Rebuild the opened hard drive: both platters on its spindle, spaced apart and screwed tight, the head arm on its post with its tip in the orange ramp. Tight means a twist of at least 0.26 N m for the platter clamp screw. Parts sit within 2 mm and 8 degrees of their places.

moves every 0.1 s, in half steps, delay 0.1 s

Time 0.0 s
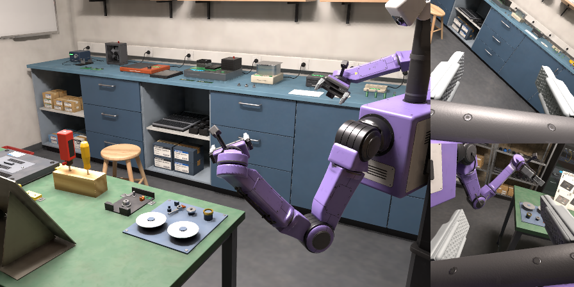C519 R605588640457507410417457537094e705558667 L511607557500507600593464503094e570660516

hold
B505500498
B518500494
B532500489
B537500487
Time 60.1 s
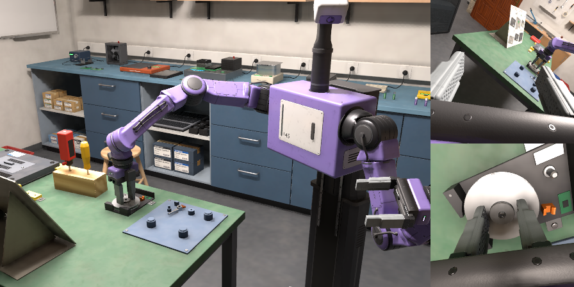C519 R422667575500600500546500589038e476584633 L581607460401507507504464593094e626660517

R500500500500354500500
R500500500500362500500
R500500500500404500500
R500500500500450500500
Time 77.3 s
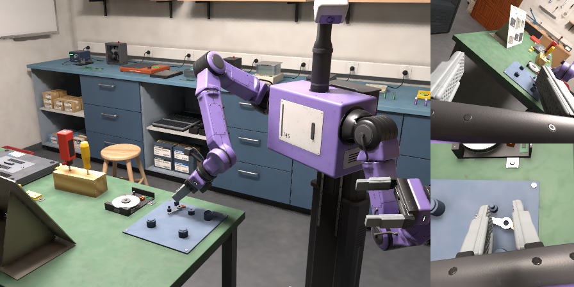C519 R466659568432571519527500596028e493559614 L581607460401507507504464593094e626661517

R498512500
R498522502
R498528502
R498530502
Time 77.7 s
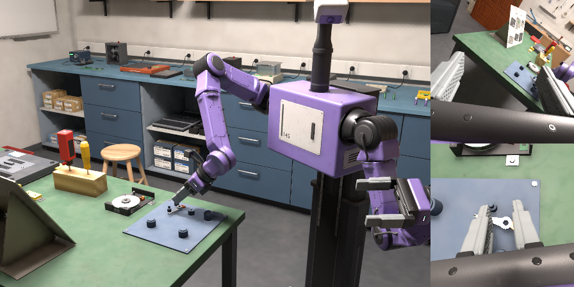C519 R466662568432571519527500596028e493560612 L581607460401507507504464593094e626661517

R500528500
R500520500
R500512500
hold
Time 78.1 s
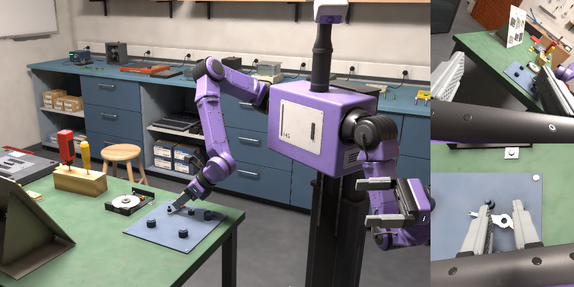C519 R466666568432571519527500596028e493563610 L581607460401507507504464593094e626661517

hold
hold
R500500500500500500481
hold
hold
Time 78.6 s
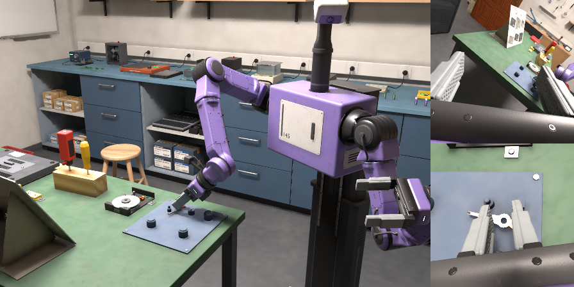C519 R466666568432571519527500596016e493563610 L581607460401507507504464593094e626661517

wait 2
R500498500
R500492500
R500480500e497490513
R498468502500498500500
R489462506500490500500
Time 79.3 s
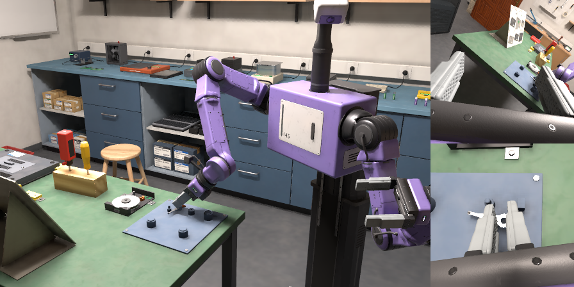C519 R466664568432571519527500596016e492561612 L581607460401507507504464593094e626660517

R476460511500480500500
R455470520500462500500
R439482528500446500500e458490609
R430494534500434500500e452504635
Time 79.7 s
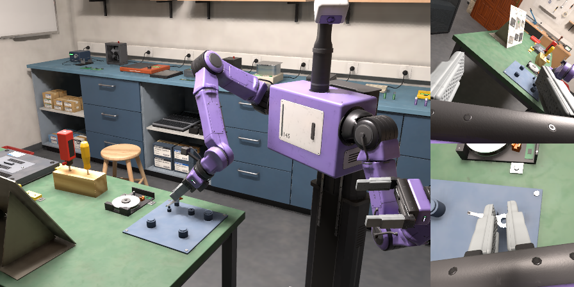C519 R461658570430571509513500599016e489557624 L581607460400507507504464593094e626660517

R426500537500430500500e457514651
R426502537500428500500e469520658
R428500536500426500500
R430500538500426500500
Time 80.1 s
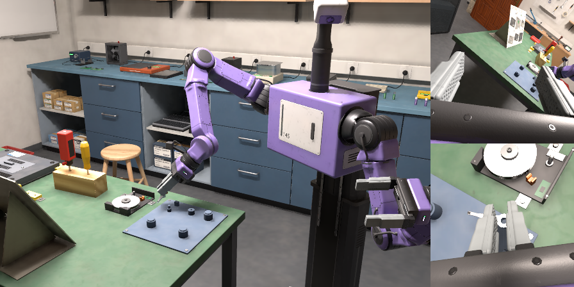C519 R448658576432571480471500596016e483560650 L581607460401507507504464593094e626660517

R431500540498426500500
R431502540498426500500
R433502541500426500500e518510572
R435502541500426500500e513498532
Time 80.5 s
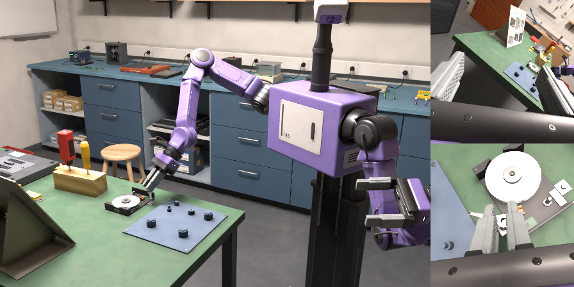C519 R436658583448571452433500574016e485563669 L581607461401507507504464593094e626661517

R437500540500430500500e505488495
R448502534500442500500e495486468
R460502525500458500500e491492461
R478504513500476500500e491498469
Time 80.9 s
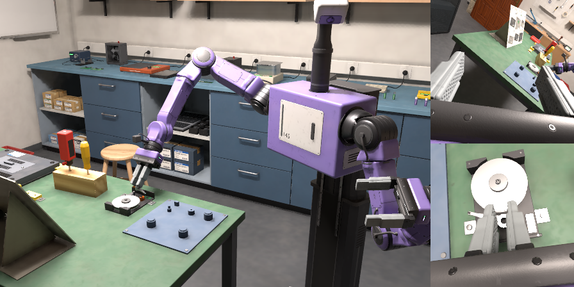C519 R426659590470571436409500542016e485561667 L581607461401507507504464593094e626660517

R491506506e494500483
Re496500493
hold
hold
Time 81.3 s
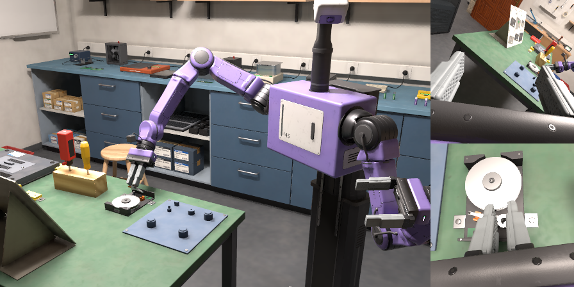C519 R424659591475571434406500535016e484561665 L581607460401507507504464593094e626660517

R500502500
R500504500e499500494
R500510500e496504493
R500514500e494508493
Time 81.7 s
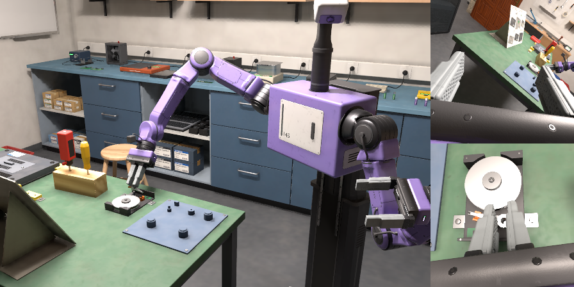C519 R424660591475571434406500535016e484561664 L581607460401507507504464593094e626660517

R500520500e494514499
R500522500e492518502
R500522500e493518504
R500518500e495514503
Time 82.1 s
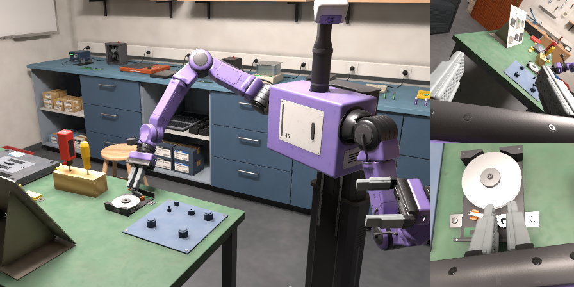C519 R424663591475571434407500536016e483564664 L581607460401507507504464593094e626661517

R500512502e497510503
R500506502e498506502
R500502500e498502502
Re498502500
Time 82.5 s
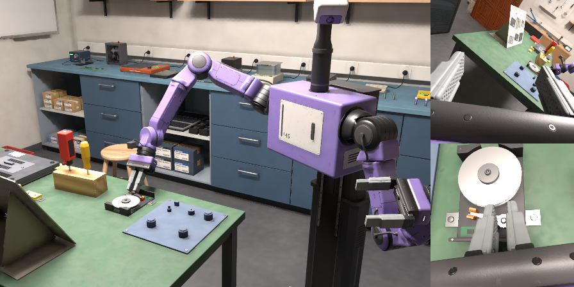C519 R424665591475571434406500535016e482566664 L581607460401507507504464593094e626661517

hold
hold
hold
R500500500500500500510
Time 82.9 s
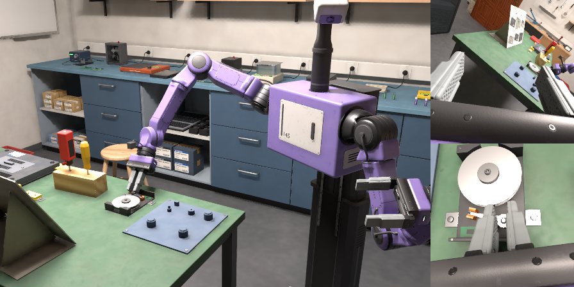C519 R424666591475571434407500536016e482566665 L581607460401507507504464593094e626660517

R500500500500500500506
hold
hold
R500498500
R500492500
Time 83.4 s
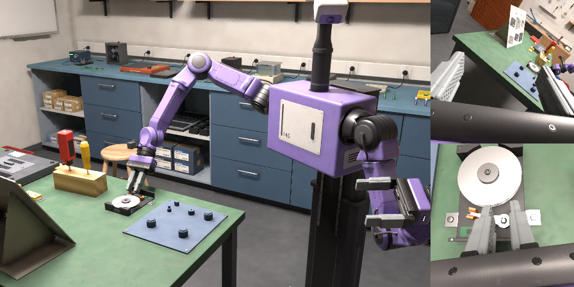C519 R424666591475571434407500536022e482566664 L581607460401507507504464593094e626660517

R500476502
R502456502
R507434505
R518416506
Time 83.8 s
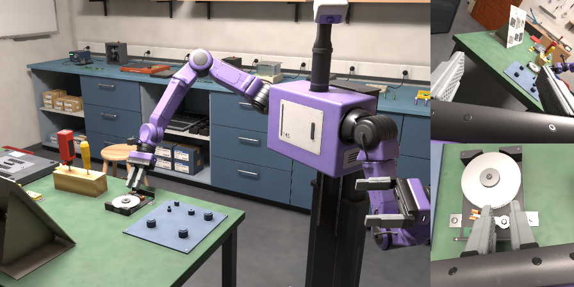C519 R424659591475571434407500536022e485560664 L581607460401507507504464593094e626660517

R524404509500500500524
R531402512e561414487
R529416512500500500534e559424481
R523438511
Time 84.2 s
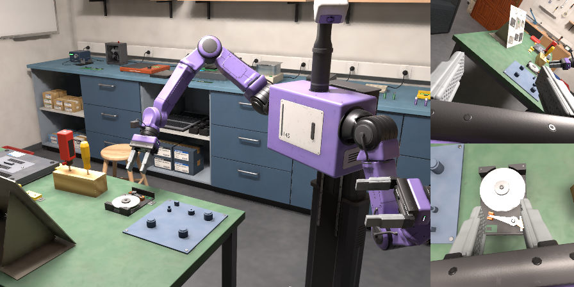C519 R429643593475571434407500536070e494546663 L581607461400507507504464593094e626660517

R515462505
R507482503
hold
hold
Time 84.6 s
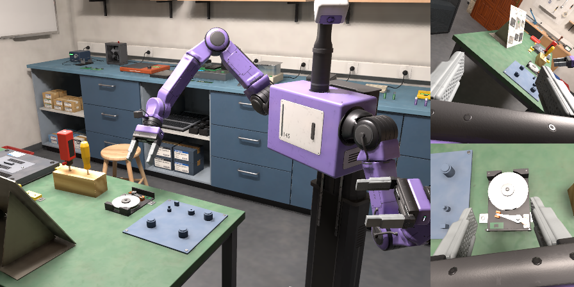C519 R431638594475571434407500536070e498542661 L581607460401507507504464593094e626661517

hold
hold
hold
hold
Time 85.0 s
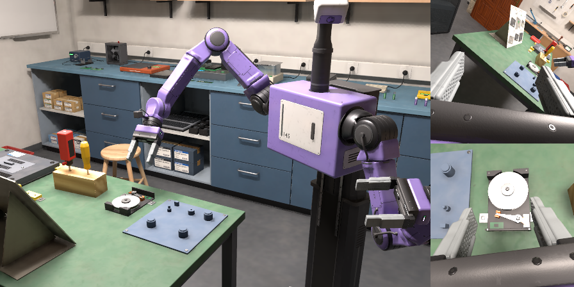C519 R431638594475571434407500536070e498542661 L581607460401507507504464593094e626660517

hold
hold
hold
